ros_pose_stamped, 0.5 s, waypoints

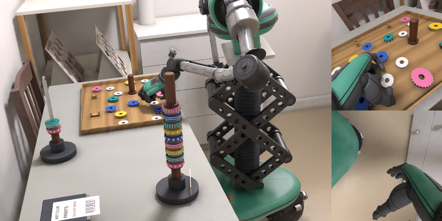R 7 -357 518, -69 16 -70, 60 -42 -68, 96, tips 15 -12 123, 21 106 124, 4 106 125, -13 107 122, -28 104 102. L 376 155 781, 0 -36 -93, -100 0 -1, 30, tips 16 -16 107, 16 -78 107, 6 -44 74, -10 -40 66, -21 -39 60. Base. Camera 243 1763 1460, 5 -91 -41, -100 -2 -7
right_pose: {position: {x: 0.0071, y: -0.3569, z: 0.5182}, orientation: {x: -0.794, y: -0.469, z: 0.280, w: 0.266}}
right_gripper: {position: 0.0960}
right_thumb: {thumb_x: 0.0150, thumb_y: -0.0121, thumb_z: 0.1231}
right_index: {index_x: 0.0211, index_y: 0.1057, index_z: 0.1242}
right_middle: {middle_x: 0.0040, middle_y: 0.1063, middle_z: 0.1253}
right_ring: {ring_x: -0.0125, ring_y: 0.1067, ring_z: 0.1216}
right_little: {little_x: -0.0281, little_y: 0.1044, little_z: 0.1022}
left_pose: {position: {x: 0.3762, y: 0.1555, z: 0.7807}, orientation: {x: 0.694, y: -0.697, z: 0.130, w: 0.126}}
left_gripper: {position: 0.0297}
left_thumb: {thumb_x: 0.0157, thumb_y: -0.0162, thumb_z: 0.1071}
left_index: {index_x: 0.0160, index_y: -0.0778, index_z: 0.1072}
left_middle: {middle_x: 0.0063, middle_y: -0.0439, middle_z: 0.0740}
left_ring: {ring_x: -0.0100, ring_y: -0.0400, ring_z: 0.0664}
left_little: {little_x: -0.0215, little_y: -0.0390, little_z: 0.0601}
base: {forward: 0.0000, left: 0.0000, turn_left: 0.000}

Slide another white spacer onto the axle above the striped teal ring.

right_thumb: {thumb_x: 0.0149, thumb_y: -0.0120, thumb_z: 0.1231}
right_index: {index_x: 0.0211, index_y: 0.1056, index_z: 0.1243}
right_ring: {ring_x: -0.0126, ring_y: 0.1067, ring_z: 0.1216}
left_pose: {position: {x: 0.3768, y: 0.1575, z: 0.7558}, orientation: {x: 0.695, y: -0.696, z: 0.130, w: 0.126}}
left_gripper: {position: 0.0189}
left_thumb: {thumb_x: 0.0162, thumb_y: -0.0228, thumb_z: 0.1064}
left_index: {index_x: 0.0167, index_y: -0.0693, index_z: 0.1072}
left_middle: {middle_x: 0.0063, middle_y: -0.0433, middle_z: 0.0735}
left_ring: {ring_x: -0.0100, ring_y: -0.0400, ring_z: 0.0665}
left_little: {little_x: -0.0210, little_y: -0.0382, little_z: 0.0595}
base: {forward: 0.0000, left: 0.0001, turn_left: 0.000}
